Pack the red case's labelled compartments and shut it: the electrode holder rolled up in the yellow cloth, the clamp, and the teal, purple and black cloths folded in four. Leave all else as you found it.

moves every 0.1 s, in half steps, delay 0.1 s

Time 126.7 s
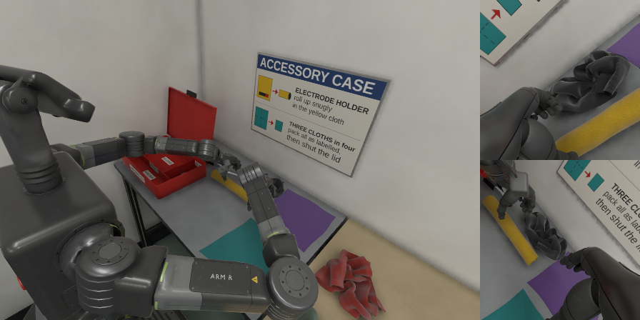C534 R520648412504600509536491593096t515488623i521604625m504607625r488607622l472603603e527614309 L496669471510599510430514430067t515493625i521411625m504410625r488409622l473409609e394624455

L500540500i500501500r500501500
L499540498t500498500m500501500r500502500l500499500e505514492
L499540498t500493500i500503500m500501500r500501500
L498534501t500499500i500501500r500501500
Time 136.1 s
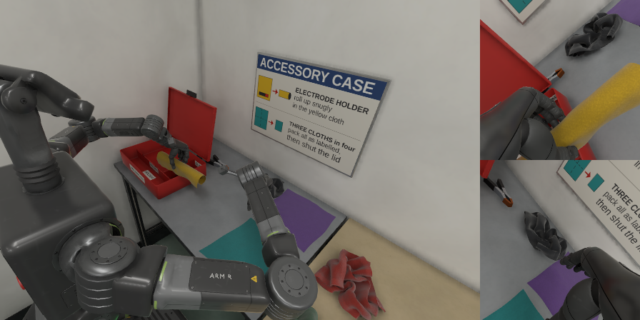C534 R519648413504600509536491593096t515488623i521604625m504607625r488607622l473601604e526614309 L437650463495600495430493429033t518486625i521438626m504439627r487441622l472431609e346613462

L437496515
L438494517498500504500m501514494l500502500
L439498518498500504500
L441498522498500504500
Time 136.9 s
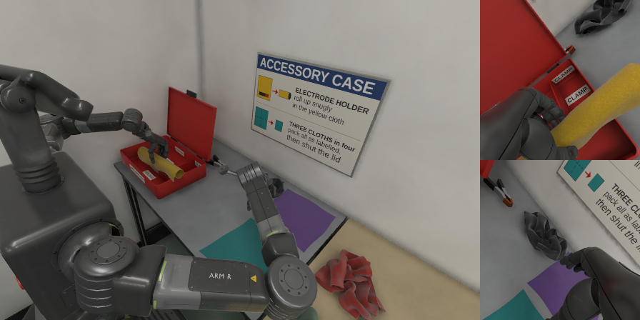C534 R519648413504600509536491593096t515488623i521604625m504607625r488607622l473601604e526614309 L412651473491599491430488429033t518486625i521438626m504439627r487441622l472435609e322608453

L446502535499500503500
L445502533498500504500
L445502533498500504500i499520493l500502500
R501498497 L448502534m501515494
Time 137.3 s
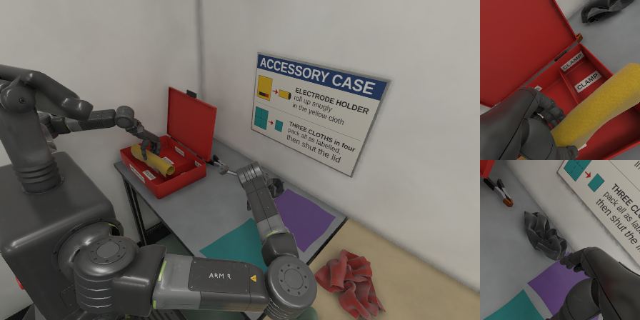C534 R519648413504600509536491593096t515488623i521604625m504607625r488607622l473601604e526614309 L399653481489599489430485430033t518486625i521438626m504439627r487441622l472437609e312606447

L453506531499500503500
L458512528498500504500l500502500
L466520521t500462490
L476524514
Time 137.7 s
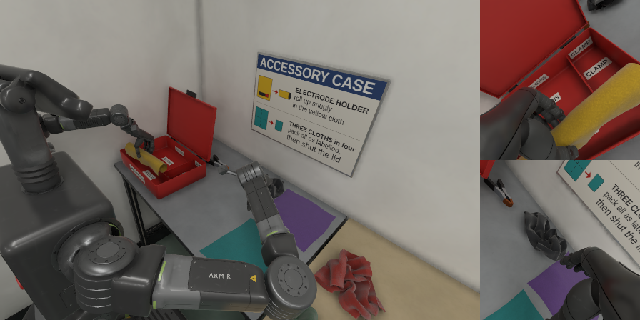C534 R519648413504600509536491593096t515488623i521604625m504607625r488607622l473601604e526614309 L391655487488599488431483430033t518486625i521438627m504439628r487441622l472439609e308605444

L485526507i499521492l500502500
L496522500m501516493
L501514497
Ll501502499
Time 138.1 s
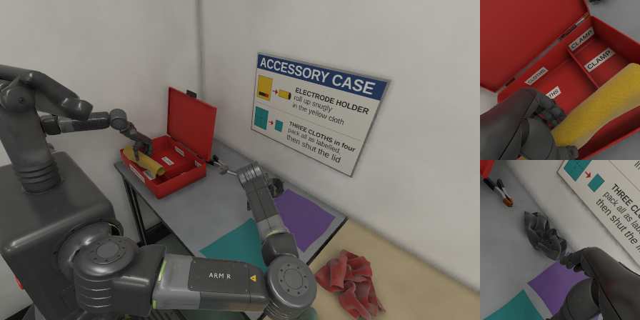C534 R519648413504600509536491593096t515488623i521604625m504607625r488607622l473601604e526614309 L388661489488598488431483430033t518487625i523438627m504439628r487441622l472441609e307605443

L501496497
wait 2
Ll500499500
hold
L502494496
L504494495
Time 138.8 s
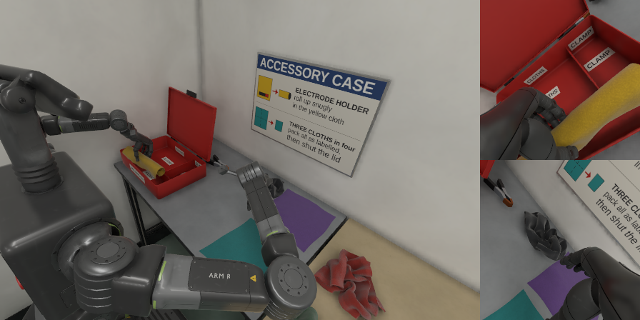C534 R519648413504600509536491593096t515488623i521604625m504607625r488607622l473601604e526614309 L388662488488599488431483430033t518487625i523438627m504439628r487441622l473442608e307605443

hold
hold
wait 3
L503498501
L505502504
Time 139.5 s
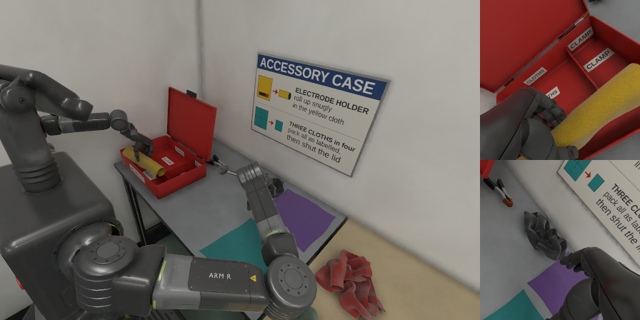C534 R519648413504600509536491593096t515488623i521604625m504607625r488607622l473601604e526614309 L389661488488599488431483430033t518487625i523438627m504439628r487441622l473442608e307605443

L505504504
L504506502
L502506499
L501508497
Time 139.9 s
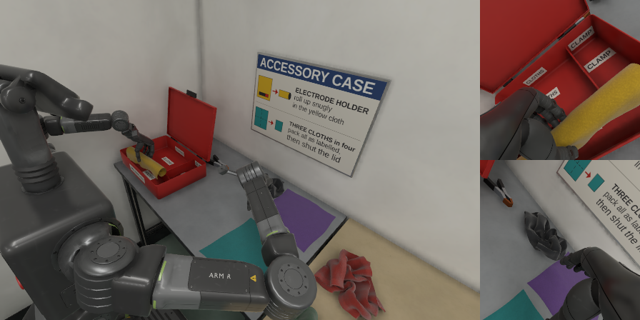C534 R519648413504600509536491593096t515488623i521604625m504607625r488607622l473601604e526614309 L390663489488598488431483430033t518487625i523438627m504439628r487441622l473442608e308606444

L501508497
L501508497
L501506497
L501506497
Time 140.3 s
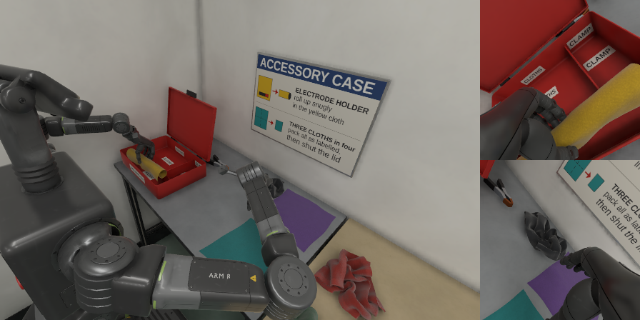C534 R519648413504600509536491593096t515488623i521604625m504607625r488607622l473601604e526614309 L390666489488598488431483430033t518487625i523438627m504439628r487441622l473442608e308606444

L499506498500498500500
L499508498
L501508497500500500500
L501508497
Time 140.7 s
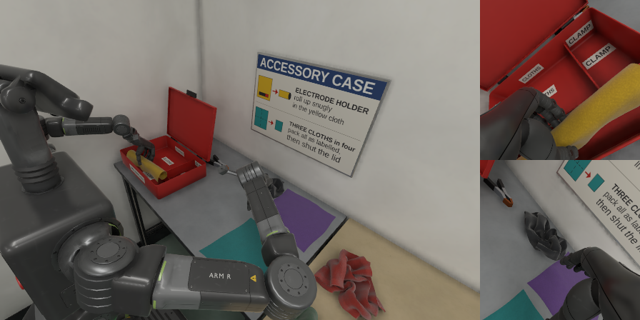C534 R519648413504600509536491593096t515488623i521604625m504607625r488607622l473601604e526614309 L389668489488598488431483429033t518487625i523438627m504439628r487441622l473442608e308606444

L501508497
L501508497
L501506497
L501506497
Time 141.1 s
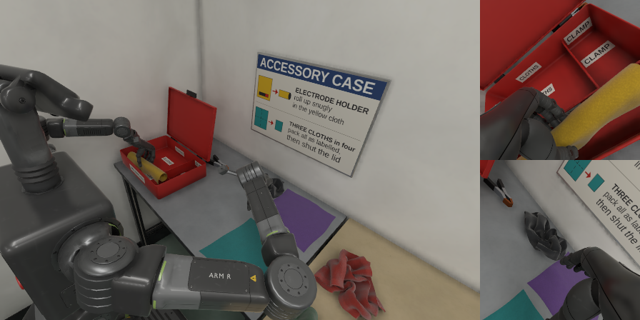C534 R519648413504600509536491593096t515488623i521604625m504607625r488607622l473601604e526614309 L390671489488598487431483430033t518487625i523438627m504439628r487441622l473442608e309607444

L501506497
L501508497
L501508497
L501508497
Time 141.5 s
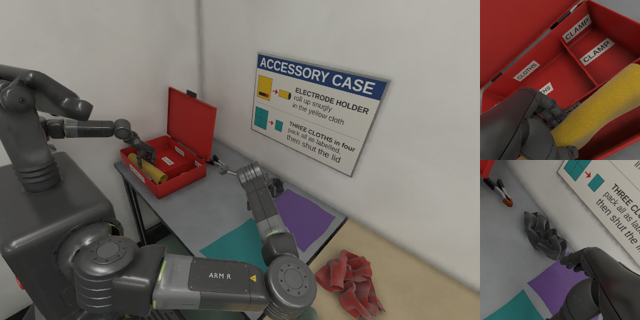C534 R519648413504600509536491593096t515488623i521604625m504607625r488607622l473601604e526614309 L390673489488598487431483430033t518487625i523438627m504439628r487441622l473442608e309607444

L501506497
L501506497
L501508497
L501494497
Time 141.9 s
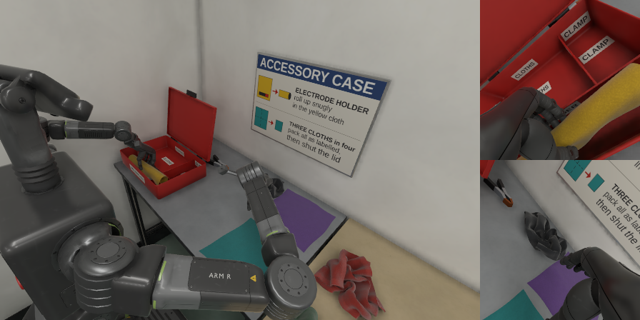C534 R519648413504600509536491593096t515488623i521604625m504607625r488607622l473601604e526614309 L389675489488599488431483430033t518487625i523439626m504440628r487441622l473442608e309608444

hold
hold
hold
hold
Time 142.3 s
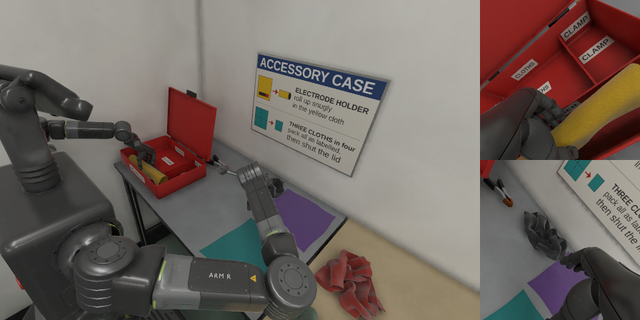C534 R519648413504600508536491593096t515488623i521604625m504607625r488607622l473601604e526614309 L390675489488598488431483430033t518487625i523439626m504440628r487441622l473442608e309608445

hold
hold
L497498495
L495502491
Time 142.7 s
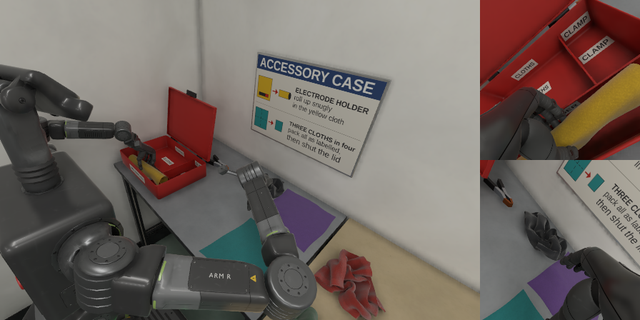C534 R519648413504600509536491593096t515488623i521604625m504607625r488607622l473601604e526614309 L390675489488598488431483430033t518487625i523439626m504440628r487441622l473442608e309607444

L495504491
L497504495t500461491i497520493m500515494l500499500
L498502497t499467493i498514495m500510495r500501499l500497501
L498498497t498478497i499503498m500501497r500495499l499492501
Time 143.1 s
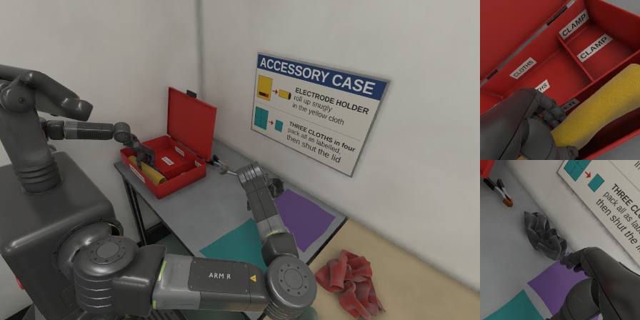C534 R519648413504600509536491593096t515488623i521604625m504607625r488607622l473601604e526614309 L389676488488599488431483430033t518487625i522438627m503439628r487441622l473442608e308607444

Lt497486499i499496498m501492499r500492500l500491501
Li499495498r500493500l500492500
Lt498486499m501495498r500495500l500495500
Lt498487498i499498499m500496497r500497500l500496500
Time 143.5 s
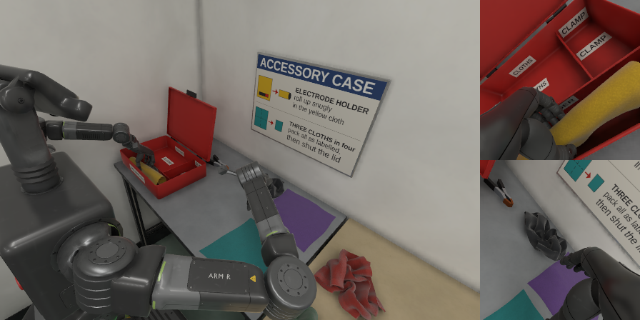C534 R519648412504600509536490593096t515488623i521604625m504607625r488607622l473601604e526614309 L388676488488598487431483430035t516482625i521432625m504433627r487433622l473432609e308607443

Li499498500m500495497r500497500l500496500
L505494501i500497500m500494498
Li500497500m500492498r500497500l500497500
L505494501t498491498i500497500m500491499r500497500l500497500
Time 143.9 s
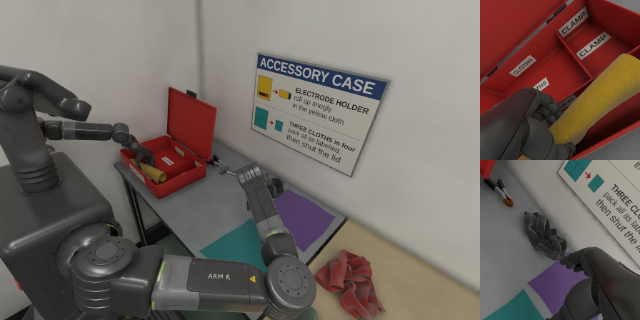C534 R519648412504600509536490593096t515488623i521604625m504607625r488607622l473601604e526614309 L387676487488598487431483429035t516480625i520429625m504432625r487430622l472428609e307607443

L505494501t498492497i500496500m501490499r500497500l500496500
L505494501t498494497m501490500r500497500
Lt497497498i500497500m501488501r500497500l500497500
L505494501i500500501
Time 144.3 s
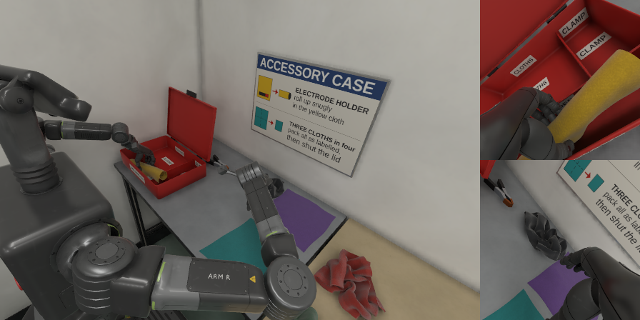C534 R519648412504600509536490593096t515488623i521604625m504607625r488607622l473601604e526614309 L387676487488598488432483429036t516477624i521424625m504429623r487426622l472423609e307607443

Lt497499499m500488502
Lt497501499m500487502
Lt497502499
Lt497503500m501487502
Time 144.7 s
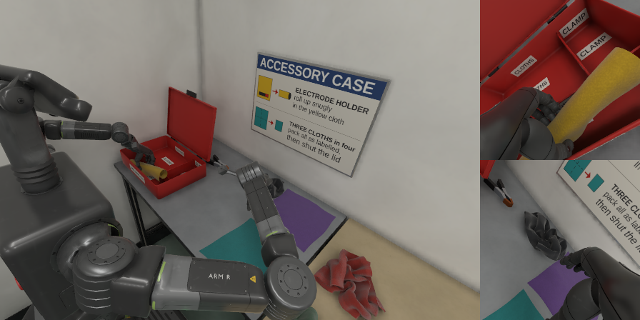C534 R519648412504600509536490593096t515488623i521604625m504607625r488607622l473601604e526614309 L387675487488598488432483429036t515476623i520424626m504427624r487424622l472422610e307606443

Lt497504500i501501499
Lt498505500m500487502
Lt501504501
Lt501504501m500491502
